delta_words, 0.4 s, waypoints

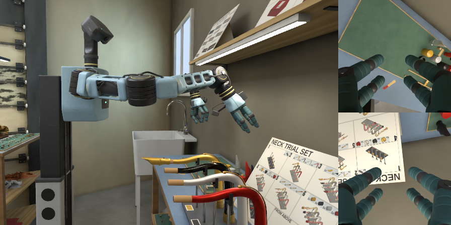R 303 115 955, 58 81 -3, 5 0 100, 38, tips 19 -26 131, 19 28 131, -19 27 131, -19 -27 131. L 194 152 1518, 25 96 -10, 61 -24 -76, 30, tips 18 23 131, 19 -23 131, -19 -23 131, -19 23 131. Base. Camera 427, 0 7 100, 100 -1 0

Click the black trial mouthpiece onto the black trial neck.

R left 2 up 1 away 1 tipaway 0 close 1t499501500i500500500m500500500r500501499 L left 1 up 1 tipaway 0 close 1t500500500i500500500m500500500r500500500 B542544590
